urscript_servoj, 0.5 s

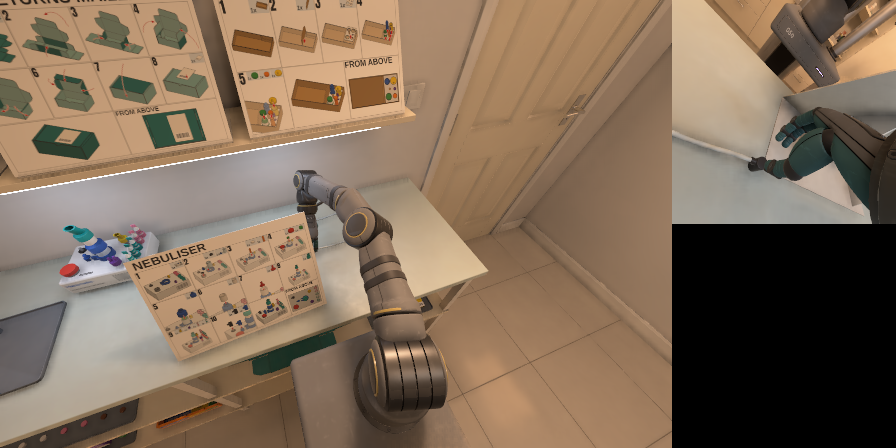R joints 15 78 50 44 -30 104 -151, 511 46 64, 1 6 -100, -98 21 0, 29, tips 13 18 105, 20 60 105, 6 60 105. Torso joints 586. Base. Head -19 49. Camera 15 134 735, 62 -21 -75, -32 -95 0
servoj([0.2679, 1.3603, 0.8670, 0.7607, -0.5275, 1.8226, -2.6437])
rq_move(164)
set_thumb([0.013, 0.018, 0.105])
set_index([0.020, 0.060, 0.105])
set_middle([0.006, 0.060, 0.105])
set_torso([0.586])
set_base([0.000, 0.000, 0.0000])
set_head([-0.3293, 0.8490])

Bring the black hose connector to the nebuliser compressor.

servoj([0.2482, 1.3903, 0.8519, 0.7302, -0.5429, 1.8161, -2.6599])
set_base([0.000, 0.000, 0.0001])
